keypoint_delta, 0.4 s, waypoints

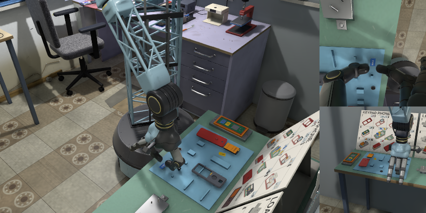R 15 771 678, 0 100 0, -77 0 64, 15, tips 0 -20 158, 30 124 157, 0 18 160, -30 124 157. Camera 798, 0 61 79, 100 0 0

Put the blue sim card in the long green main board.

R499513502498500500505501494t500500500i500500500m500500500r500500500
